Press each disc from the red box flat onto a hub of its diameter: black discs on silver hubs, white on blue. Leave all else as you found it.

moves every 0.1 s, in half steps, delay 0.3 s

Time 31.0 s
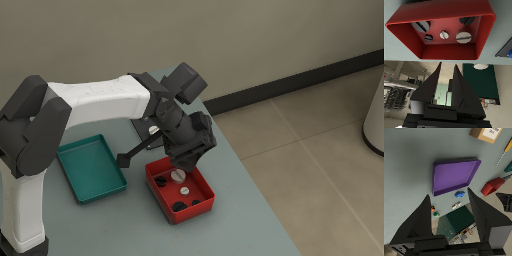C548 R512759338503577564432455557075 L518765454549587508485499599026

L502520484495494514500
L500520497
hold
hold
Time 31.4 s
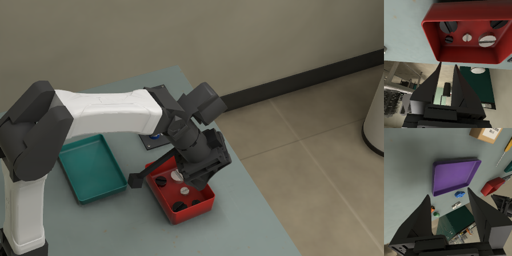C548 R512759338503577564432455557075 L521766446544589509480500598026

hold
L511524508506496499500
L518546513508494496500
L518566513
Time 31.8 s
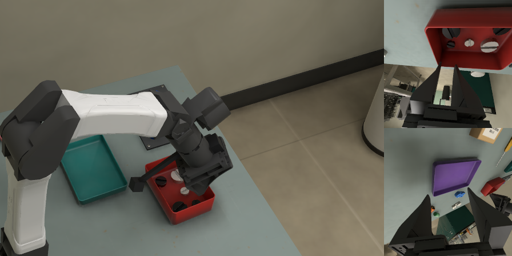C548 R512759338503577564432455557075 L521768446542591508480501598026

L510584507506496499500
L502582501
L501568498502498504500
L501548498503498502500
L501538498502498504500
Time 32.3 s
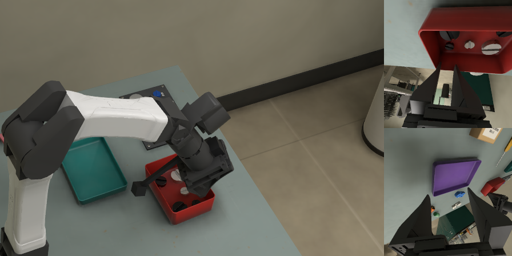C548 R512759338503577564432455557075 L522775446542590510479499598026

L498532499
hold
hold
hold
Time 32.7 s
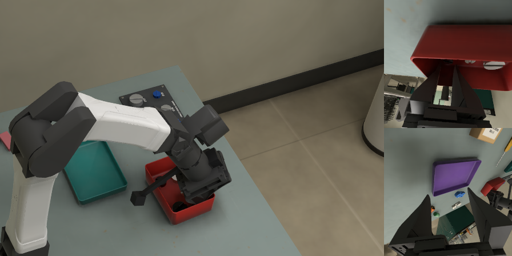C548 R512759338503577564432455557075 L521780446542590510479499598026

L495526496
L494528495
hold
hold
L497522498499498504500
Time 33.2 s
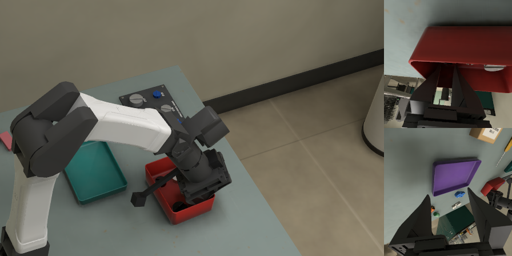C548 R512759338503577564432455557075 L522780446542590510479499598026

L497522498
hold
L497522498499498504487
hold
hold
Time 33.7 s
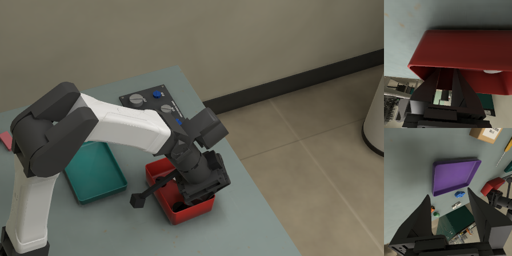C548 R512759338503577564432455557075 L521781446541591510479499598026

hold
hold
L498520499499498504493
L498520499499498504504
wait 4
L496476499502498501500
L495432504505498496500
L496390515505494486500
L497354535506488475500
L498358570512478464500
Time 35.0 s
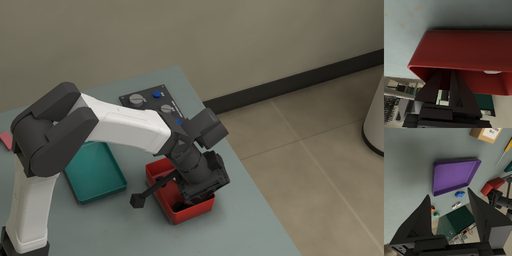C548 R512759338503577564432455557075 L521781446541591509479499598018

L484394602514468461500
L459458616506460472500
L448504623502456481500
L445514631505454486500
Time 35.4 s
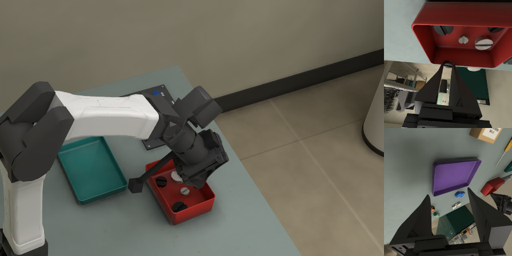C548 R512759338503577564432455557075 L519764453550584518471497596018

L443514634506454492500
L438526623502454501500
L431534613494454508500
L430530610492454511500
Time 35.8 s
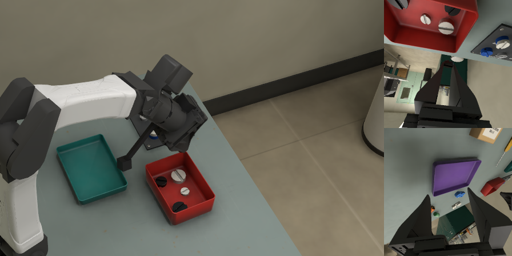C548 R512759338503577564432455557075 L510763472550580532450496587018

L429528609489454514500
L428532601485456516500
L430536590481458518500
L437538578481464516500
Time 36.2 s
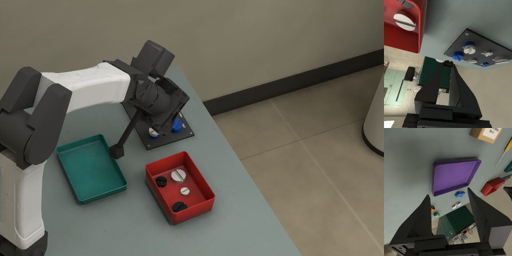C548 R512759338503577564432455557075 L500767488541583539434497575018

L447536568482470514500
L459534552
L472532541488484509500
L481528526
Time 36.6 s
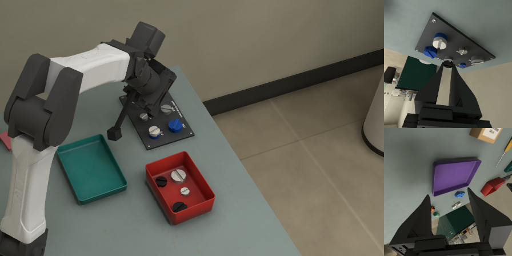C548 R512759338503577564432455557075 L493771502530586540423497564018

L486526515
L487520508
hold
hold
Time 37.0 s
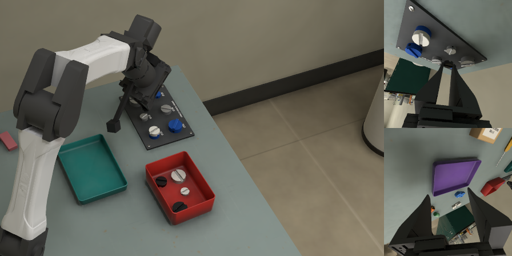C548 R512759338503577564432455557075 L491774507527588539420498561018

hold
L484522495492492507500
L481532486487490510500
L480538483486490512500
L480542483
L482544484486492512500
L485542486487494510500
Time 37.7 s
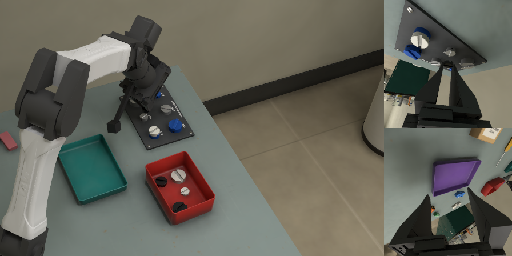C548 R512759338503577564432455557075 L491775507526589538420498560018

L486544485487494508500
L487546480485494506500
L486544479485492506500
L483546475484490508500
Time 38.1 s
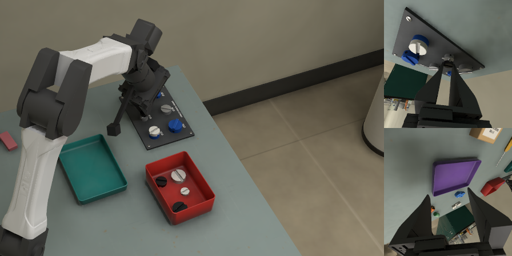C548 R512759338503577564432455557075 L490778506524590535419498559018

L485548474483498510500
L484550471483504510500
L484552471482510511500
L482554467
L477562458476506515500
L475564454474500515500
L481540468483498510500
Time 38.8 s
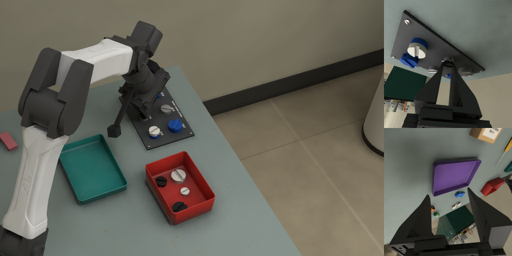C548 R512759338503577564432455557075 L490779505524591535419499559018

L490512487494498505500
L493506490495498504500
L493504490
hold
L493506490495498504500
hold
hold
L493506490495498504523
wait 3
L493500492497498500500
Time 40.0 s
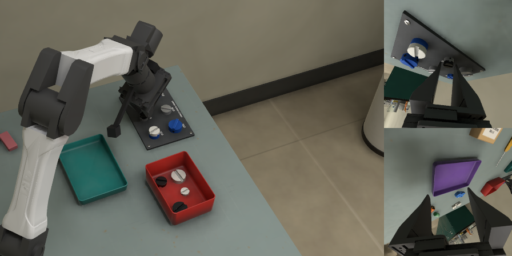C548 R512759338503577564432455557075 L490779506524591535419498559041

L506470505509498494500
L522436514524500488500
L537410497536502482500
L549392474544504478500
L562396434543508479500
L564420401532512484497
L549458374515512496500
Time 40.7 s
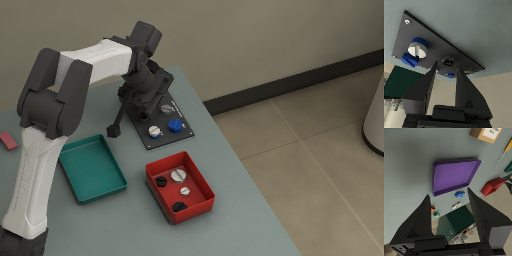C548 R512759338503577564432455557075 L491776505526588539420497560041

L528488361498510509500
L524490373492508514500
L528482386490508517500
L526490395486508522500
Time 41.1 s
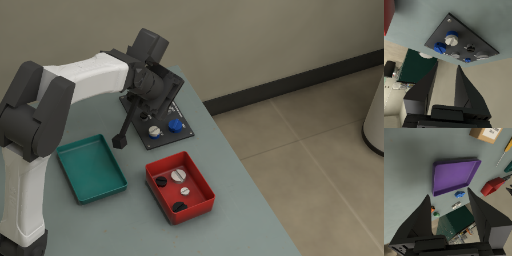C548 R512759338503577564432455557075 L500765488536581546426495567038

L522504404484508525500
L518508422484506525500
L519506447488506519500
L514512471491502516500
